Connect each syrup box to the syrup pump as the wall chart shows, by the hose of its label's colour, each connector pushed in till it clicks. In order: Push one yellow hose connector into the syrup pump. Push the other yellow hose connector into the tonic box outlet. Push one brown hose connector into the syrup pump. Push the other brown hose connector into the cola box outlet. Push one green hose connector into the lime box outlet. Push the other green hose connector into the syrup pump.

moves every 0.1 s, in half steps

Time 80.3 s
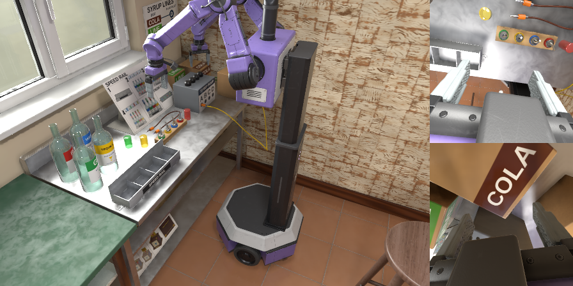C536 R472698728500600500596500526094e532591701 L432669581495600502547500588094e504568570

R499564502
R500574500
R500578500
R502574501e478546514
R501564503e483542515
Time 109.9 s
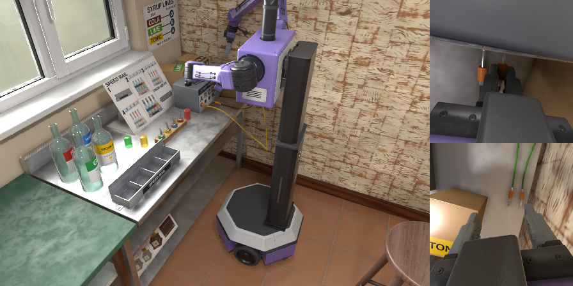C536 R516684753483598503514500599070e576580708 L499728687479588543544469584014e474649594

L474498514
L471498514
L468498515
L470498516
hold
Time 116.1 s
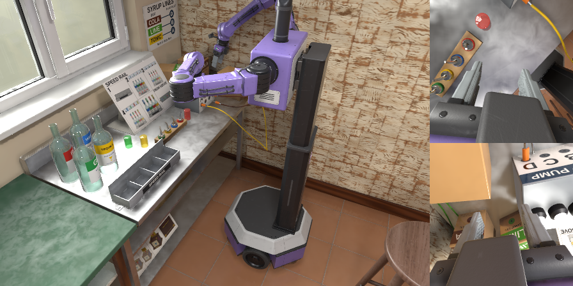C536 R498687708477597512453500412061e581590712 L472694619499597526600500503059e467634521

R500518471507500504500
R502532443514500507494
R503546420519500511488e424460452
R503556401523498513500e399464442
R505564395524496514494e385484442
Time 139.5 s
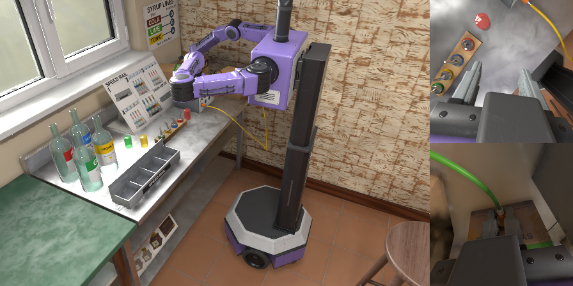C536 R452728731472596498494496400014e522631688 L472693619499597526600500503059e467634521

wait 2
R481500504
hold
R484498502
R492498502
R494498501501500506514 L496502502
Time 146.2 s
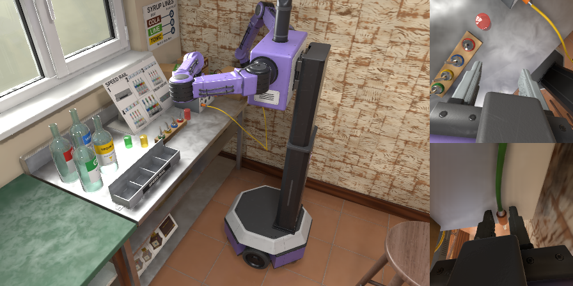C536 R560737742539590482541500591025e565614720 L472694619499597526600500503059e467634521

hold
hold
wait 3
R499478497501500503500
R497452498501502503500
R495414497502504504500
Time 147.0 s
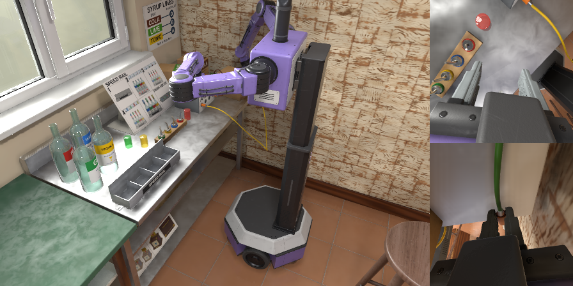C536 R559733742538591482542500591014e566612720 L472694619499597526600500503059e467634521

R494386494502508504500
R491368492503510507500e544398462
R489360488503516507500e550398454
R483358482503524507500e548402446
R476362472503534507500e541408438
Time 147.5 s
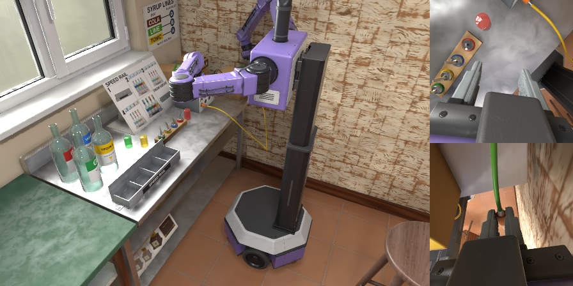C536 R557706740531593482551500586014e574592712 L472694619499597526600500503059e467634521

R463372461504550508500e527414431
R454386450506564509500e502420422
R447408443507574507500e484430422
R442432440506580506500e467440420
R440454438507582504500e464454428
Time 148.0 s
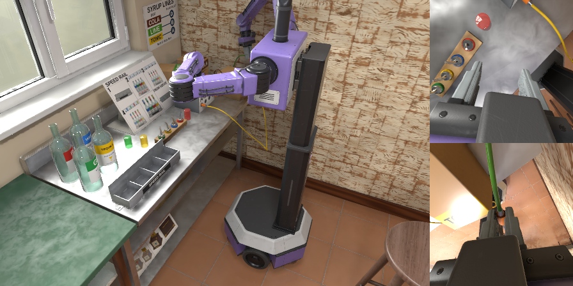C536 R547686730516596476584500554014e575576696 L472694619499597526600500503059e467634521

R439470440507582504500
R439476440507582504500
R441480441508582503500
R442482440508582503500
R443486438507584500500
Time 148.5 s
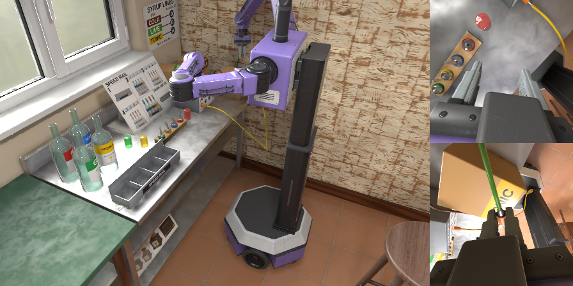C536 R535682717500597477600500500014e570569683 L472694619499597526600500503059e467634521

R442490435506582499500
R443496433504582501500
R443500431503582499500
R445506427502582501500
R446510426500582500500
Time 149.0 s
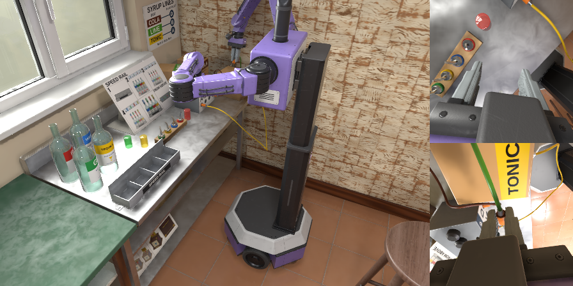C536 R524681704489598483583500445014e564565669 L472694619499597526600500503059e467634521

R446514423499582502500
R445520420499582502500
R447524417498582503500
R447528414497582505500e481504446
R447532414496582507500
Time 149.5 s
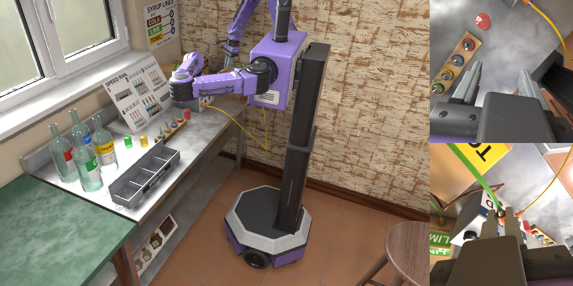C536 R512686687480598492540500408014e559565655 L472694619499597526600500503059e467634521

R447542414497582508500
R447554417497582508500e465516477
R446572418498580511500
R448590422498576513500
R457604435502566516500e432562664
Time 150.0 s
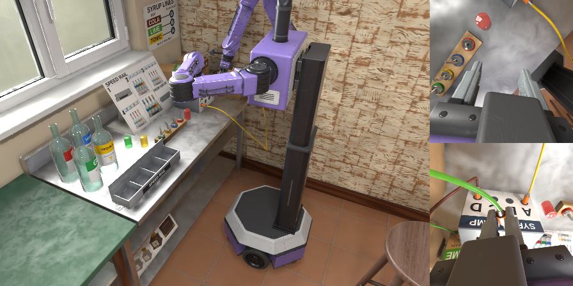C536 R502697672473596503490500401014e550569653 L472694619499597526600500503059e467634521

R464612450504558515500e422594693
R468610465503546517500e418618666
R471606476503538517500e416626608
R477592480503526517500e428612561
R482576483503518514500
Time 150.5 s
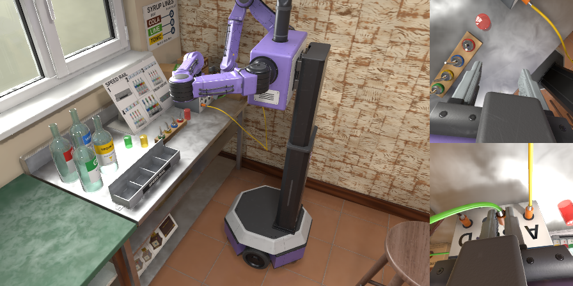C536 R496721665466593516458500409014e534590680 L472694619499597526600500503059e467634521

R489556488503512509500
R493538493
R495522497502504504500
R497510498501502503500
hold
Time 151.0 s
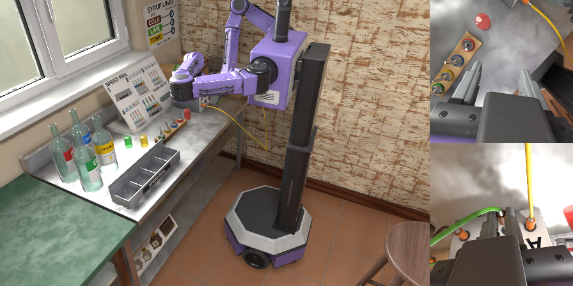C536 R495727664464591519454500411014e528599682 L472694619499597526600500503059e467634521

hold
hold
R492502502
R485502504501500503500
R478502507
R477502509
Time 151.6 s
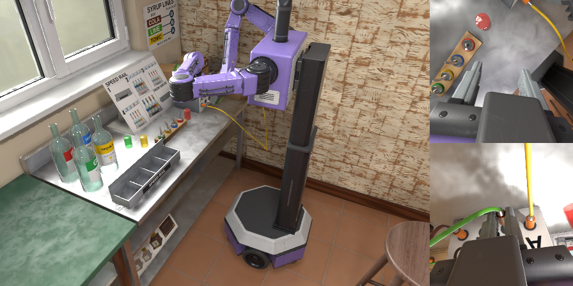C536 R493727664463591519454500411014e528600682 L472694619499597526600500503059e467634521

R474502509
R474500509
R473500511
R473500511
R470500513
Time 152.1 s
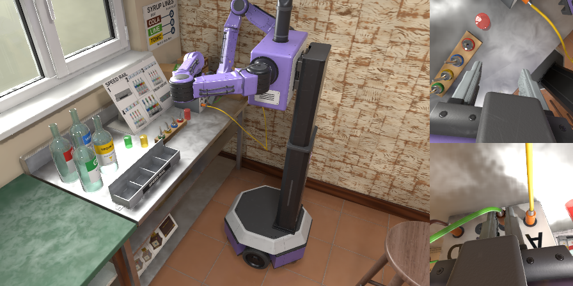C536 R490728666464591519454500411014e528600682 L472694619499597526600500503059e467634521

R468500515
R466500516
R462500518e494502494
R463500519
hold
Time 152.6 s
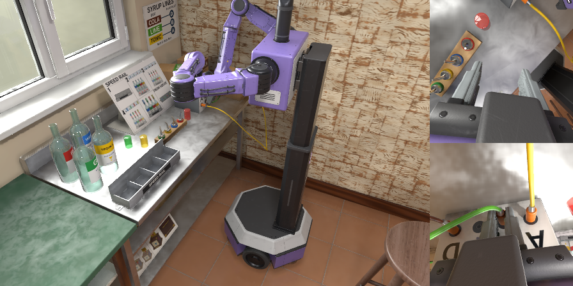C536 R487728667465592518454500411014e528600681 L473693619499596526600501503059e467634521

hold
hold
hold
R488498504
R493498503502500504514
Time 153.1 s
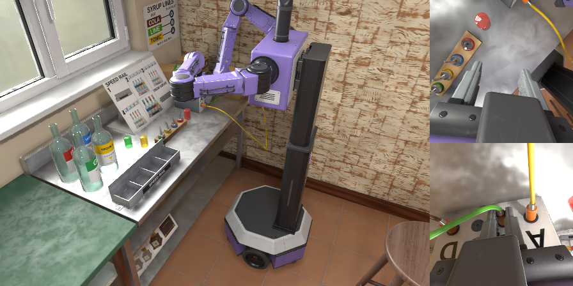C536 R486728668465592518454500411014e527600681 L472693619499597526600500503059e467634521

R494498501
hold
hold
R504496498
R507484497
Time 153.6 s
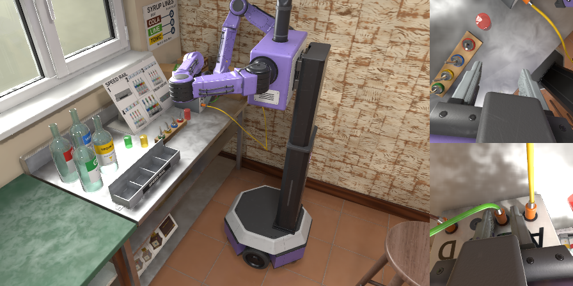C536 R485728668463591519454500411028e527600681 L472694619499597526600500503059e467634521

R511468495
R517438492
R523412487500500500503e550418476
R519392486498500499500
R512386489498500496505
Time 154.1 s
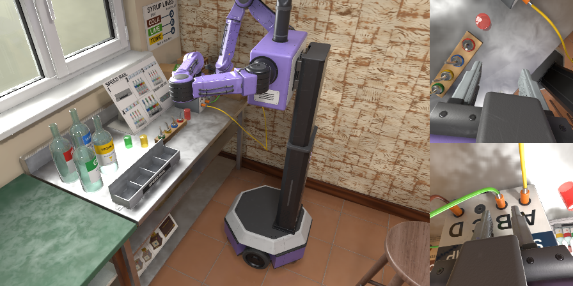C536 R488717667463591519454500411031e535588679 L472694619499597526600500503059e467634521

R498386503497496493500
R487392520497488493508
R475406541497474493500
R466418562498460496508
R463434584499448494500
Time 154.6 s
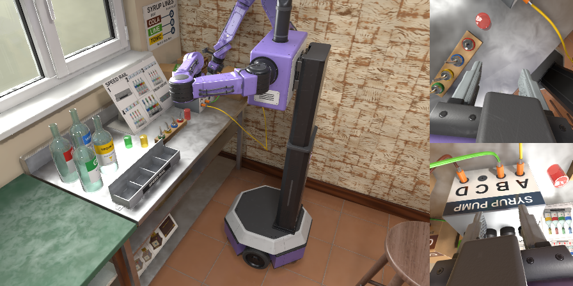C536 R486694671465593514464500407052e552574679 L472694619499596526600500503059e467634521

R462446597499438494506
R468458602500430493500
R477468600500424493503 L499502502500498500503
R485476595501420491500 L493508510500494500500
R491482590502420489500 L484520523503486499500
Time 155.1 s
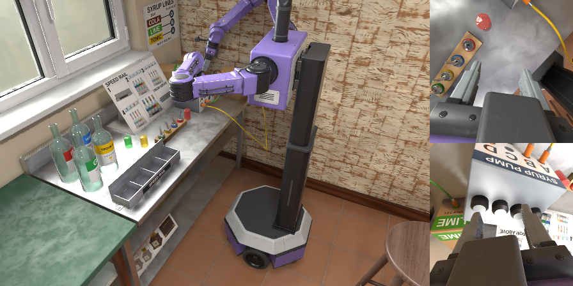C536 R480685691467594496511500401061e567588707 L472694620499597526600500504062e467634522

R496486586504420491500 L469538547504474501500
R498490583504420491504 L454556565506462502505e490526558
R500492579506420492500 L446568577508452503500e492538574
R504494577506420492500 L446576582509448501500
R507496577508420491500 L449576577509448504500
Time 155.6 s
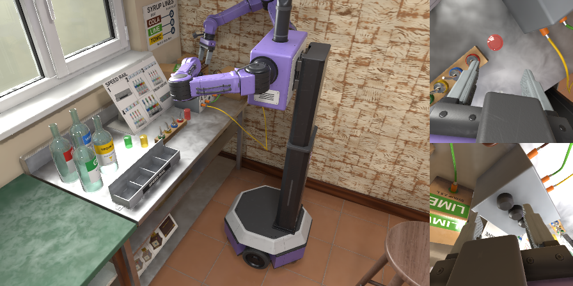C536 R479682708480597484562500422065e569599715 L463705632491596528596500529067e465639534

R507496577510420492503 L454572565509454504500
R504496577511420495500 L467560546507464504500
R504496577511420495500 L481546526505474503503
R503496574511424495500 L492528512503484502500
R505496568509430497500
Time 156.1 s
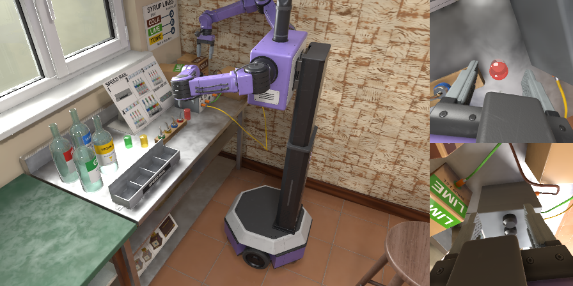C536 R480682722492598483592500462068e562603715 L457716641483594529586500551070e466644544

R502496554508444498500
R502498540507458500500
R501498524
R502498511503488499500
hold
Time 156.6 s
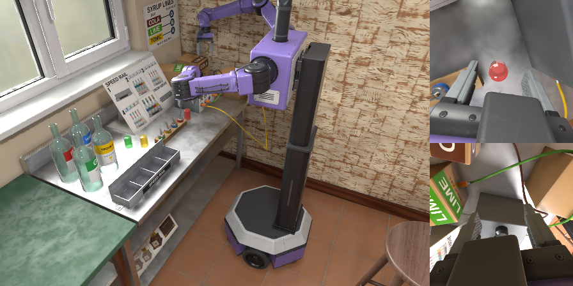C536 R481681732499599486600501494068e558605714 L457717641482594529585500553070e466644544

hold
R500500500
hold
L498506499e501510498
Re498496496 L499518497e502516497
L499534497500500500494e504522498
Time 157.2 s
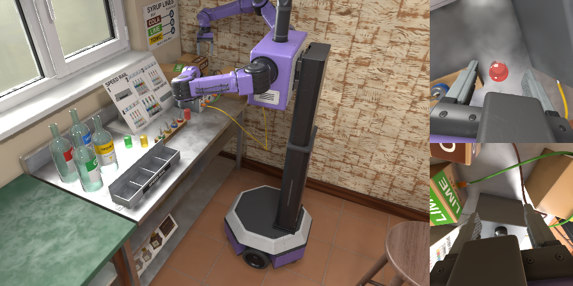C536 R481681732499599486600500495068e558605714 L457718641482594529585500553070e466645544

L499548497e505524503
L499556497500500500496e507528504
L499556497e507528504
L500544500
L500532500
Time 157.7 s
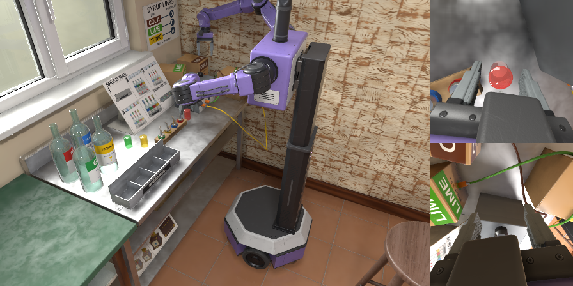C536 R481681732499599486600500495068e558604714 L456728641482594529585500553061e467651545

L500520500
hold
L500504500500500500497
L500500500500500500497
L500500500500500500473
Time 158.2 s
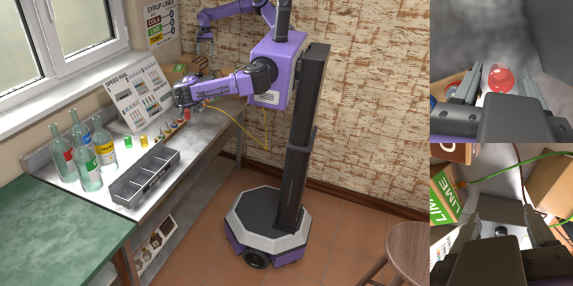C536 R481681732499599486600500495068e558604714 L456731641482594529585500553058e467652546

hold
hold
hold
L501500498500500500493
L501500498500500500504
hold
L500500500
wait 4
L500478500
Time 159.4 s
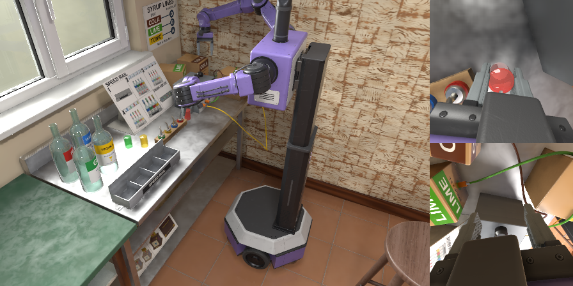C536 R481681732499599486600500495068e558604714 L457731641482594529585500553035e467652546

L503454499
L512420496e491462482
L530398491e489452476
L559398484e491452474
L589414478e493456478
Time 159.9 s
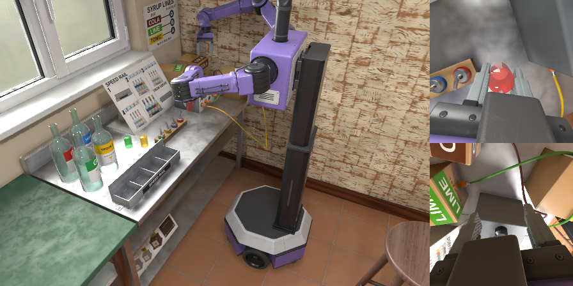C536 R481681732499599486600500495068e558604714 L462714639482594529585500553035e466645542

L615446485e496468499
L630470500e498478528
L634490527e504494565
L630498550e512498594
L622504574e519502611
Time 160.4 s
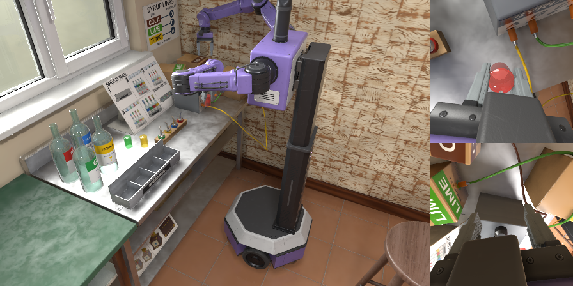C536 R481681732499599486600500495068e558604714 L488709643482594529585500553035e466640549

L614506585e532508625
L609514592e542516624
L604524593e553526619
L592542585
L577556573
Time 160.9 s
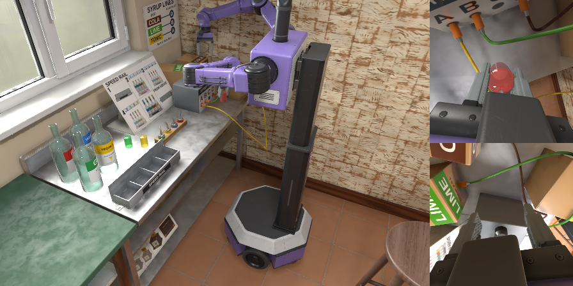C536 R481681732499599486600500495068e558604714 L508714661482594528585501553035e474644574

L555566551
L536566533e536544536
L519562518
L509554508
L502544504
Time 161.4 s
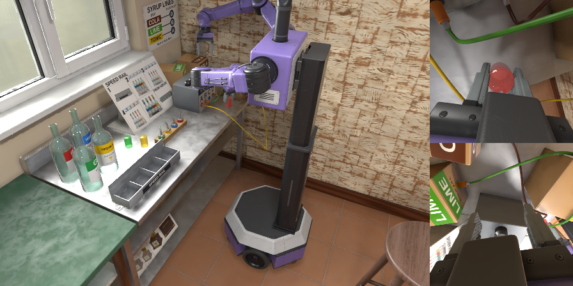C536 R481681732499599486600500495068e558604714 L515727667482594529585500553035e482651583

L500534500
L501524498
L500514500
L500506500
hold
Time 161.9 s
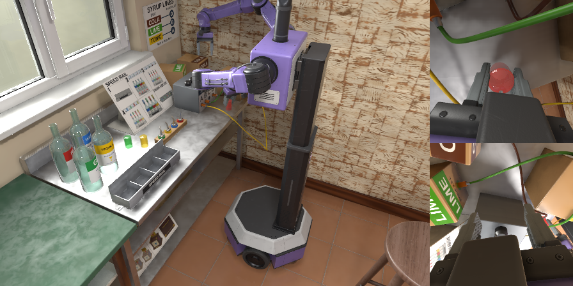C536 R481681732499599486600500495068e558604714 L515731667482594529585500553035e483653583

hold
hold
L498500499500500500525
hold
hold
hold
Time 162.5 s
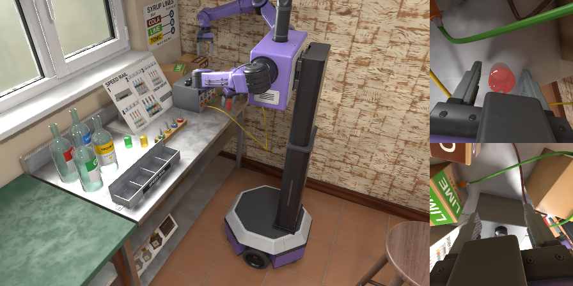C536 R481681732499599486600500495068e558604714 L515731667482594529585500553060e483653583

L500490500
L500472500500498500500e496490499
L497444493500496500500e486476493
L495414482498494499503e476454486
L489392466497492498505e466440475
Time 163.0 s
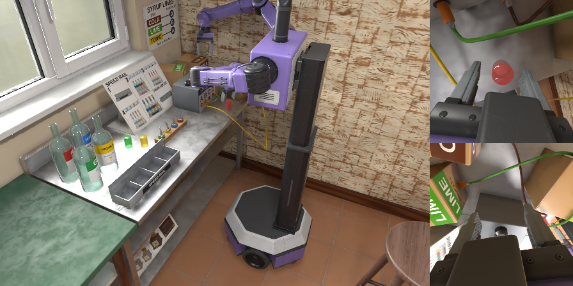C536 R481681732499599486600500495068e558604714 L514721666482594528584500555065e481650582

L483380453497492498500e461432465
L478384442497492498504
L476394436497492498500
L477414441e467438449
L482436452496494499500e476456460
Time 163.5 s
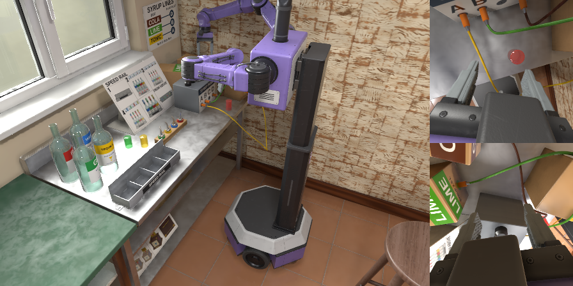C536 R481681732499599486600500495068e558604714 L510700654482595526581499559069e473636573

L488460468
hold
hold
hold
L498498499500500500500
hold
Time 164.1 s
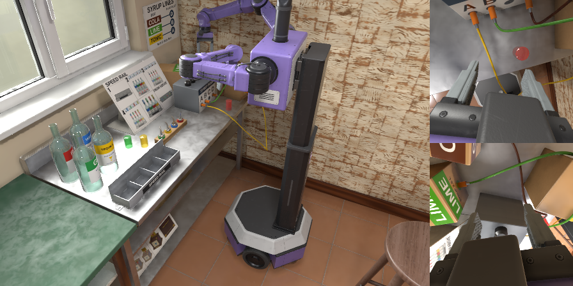C536 R481681732499599486600500495068e558604714 L509696652481595524580500560069e471633570

hold
hold
hold
hold
hold
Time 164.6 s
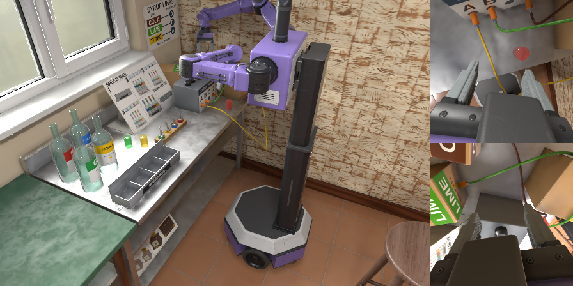C536 R481681732499599486600500495068e558604714 L509696651481595525580500560069e471633570

hold
hold
hold
hold
hold
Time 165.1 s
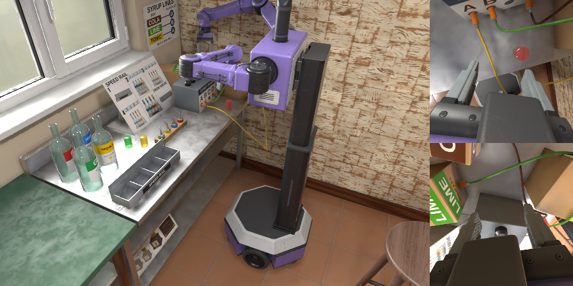C536 R481681732499599486600500495068e558604714 L509696651481595525580500560069e471633570

done
